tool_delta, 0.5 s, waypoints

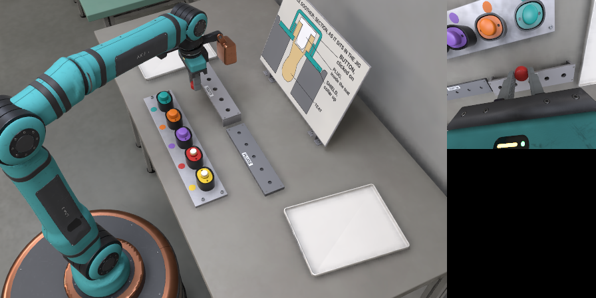R -126 1051 1113, 0 100 1, -40 -1 92, 27. Camera 2003, -3 78 63, 100 4 0

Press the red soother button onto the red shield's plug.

R577327501501500500473
